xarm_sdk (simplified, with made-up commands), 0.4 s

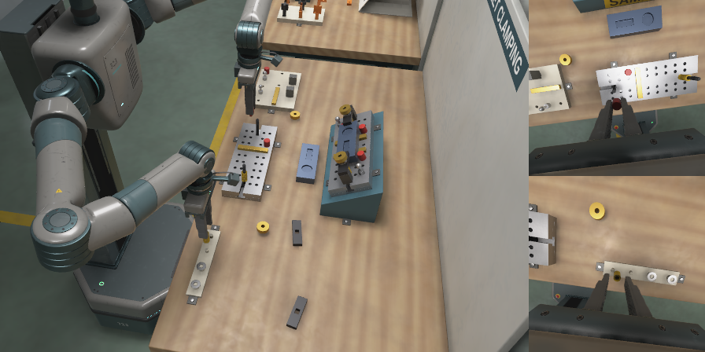R 436 -332 918, 0 1 -100, 0 -100 -1, 35. L 475 104 993, 0 1 -100, 0 -100 -1, 20. Base. Camera 720 -1077 1936, -11 68 -72, 98 17 1
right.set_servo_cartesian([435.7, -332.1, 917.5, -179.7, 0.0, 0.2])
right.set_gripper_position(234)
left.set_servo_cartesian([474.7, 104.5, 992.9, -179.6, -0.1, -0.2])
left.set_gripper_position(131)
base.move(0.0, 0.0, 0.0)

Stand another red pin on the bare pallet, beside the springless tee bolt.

right.set_servo_cartesian([435.7, -331.4, 917.9, -179.7, 0.0, 0.2])
left.set_servo_cartesian([475.9, 90.6, 935.2, -180.1, -0.2, -0.2])
left.set_gripper_position(0)
base.move(-0.1, 0.1, 0.0)
